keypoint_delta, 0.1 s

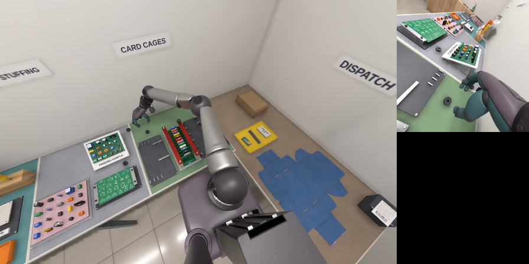R -371 719 542, 1 100 0, -88 0 -48, 46, tips 15 16 124, 23 77 125, 6 78 125, -10 41 66, -21 39 60. Base. Camera 824, 0 84 55, 100 0 0

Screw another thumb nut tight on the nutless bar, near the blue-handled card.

R492550498503500505496500499t500500501i501500500m500500500r500501499l500500500 B500500500
